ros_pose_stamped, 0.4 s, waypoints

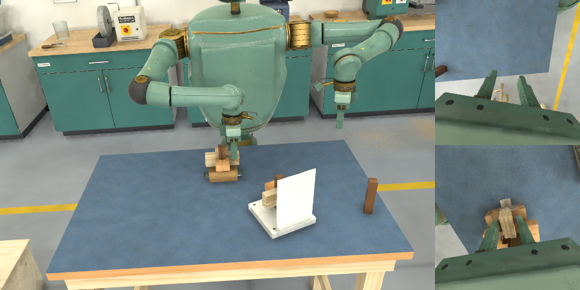R 381 -44 92, 1 0 -100, 100 -1 1, 34. L 364 325 177, 0 1 -100, -94 33 1, 42. Base. Camera 1488 -95 785, -86 0 -51, 3 100 -6
right_pose: {position: {x: 0.3807, y: -0.0437, z: 0.0923}, orientation: {x: 0.711, y: 0.703, z: 0.002, w: 0.002}}
right_gripper: {position: 0.0342}
left_pose: {position: {x: 0.3645, y: 0.3250, z: 0.1773}, orientation: {x: -0.578, y: 0.816, z: 0.005, w: 0.001}}
left_gripper: {position: 0.0420}
base: {forward: 0.0000, left: 0.0000, turn_left: 0.000}

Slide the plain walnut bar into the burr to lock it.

right_pose: {position: {x: 0.3767, y: -0.0579, z: 0.1801}, orientation: {x: 0.739, y: 0.674, z: 0.005, w: 0.001}}
left_pose: {position: {x: 0.4731, y: 0.3333, z: 0.1720}, orientation: {x: -0.840, y: 0.543, z: 0.003, w: 0.007}}
base: {forward: 0.0000, left: -0.0001, turn_left: 0.000}
